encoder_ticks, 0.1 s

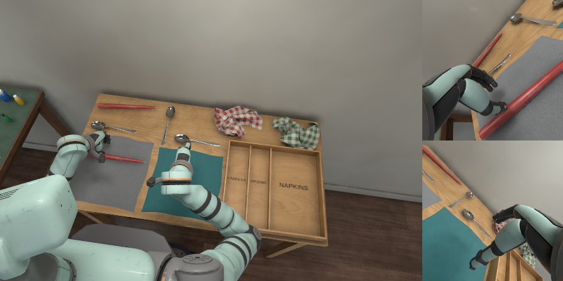R joints 28 29 -32 142 56 -137 101, 399 -138 163, 18 0 -98, 98 0 18, 81, tips 13 -10 103, 18 89 104, 3 90 105. L joints 16 12 -12 117 37 -107 54, 461 181 53, 0 0 -100, -100 1 0, 34, tips 13 -16 104, 18 -62 105, 3 -62 105. Torso joints 268. Base. Camera 56 -245 985, 47 3 -88, 13 -99 3
2361,2381,1687,3660,2686,490,3192,81,13,-10,103,18,89,104,3,90,105,2230,2190,1909,3380,2470,832,2660,34,13,-16,104,18,-62,105,3,-62,105,268,0,0,2048

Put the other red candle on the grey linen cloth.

2361,2381,1687,3659,2686,491,3191,81,13,-10,103,18,89,104,3,90,105,2278,2191,1915,3322,2449,862,2659,34,13,-16,104,18,-62,105,4,-62,105,268,0,0,2048
